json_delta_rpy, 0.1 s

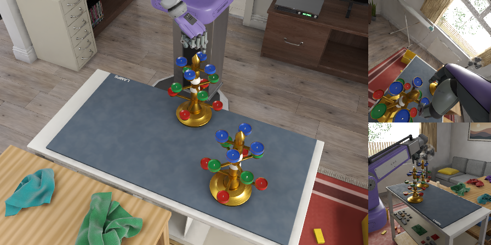R 521 373 367, 2 0 -100, -5 100 0, 33, tips 15 12 122, 16 83 123, 6 36 86, -8 31 78, -18 32 69. Base. Camera 1416 889 1163, -55 -35 -76, -53 85 0

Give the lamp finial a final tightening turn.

{"arm": {"position": {"x": -1.5, "y": -0.2, "z": -1.7}, "rotation": {"roll": -0.1, "pitch": 0.2, "yaw": 0.2}}}
